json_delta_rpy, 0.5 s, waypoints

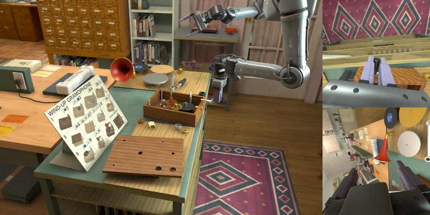R 505 -258 391, 88 -2 -47, -47 -7 -88, 94. L 263 97 110, 0 0 -100, 26 96 0, 15. Base. Camera 239 1460 798, 21 -85 -49, -97 -24 -1

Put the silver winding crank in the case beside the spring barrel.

{"right": {"position": {"x": 0.1, "y": 0.1, "z": 0.1}}, "left": {"position": {"x": -20.7, "y": -1.6, "z": -17.7}, "rotation": {"roll": -0.3, "pitch": -0.1, "yaw": 7.9}, "grip": 0.00}, "base": {"forward": 0.0, "left": -0.3, "turn_left": 0.0}}
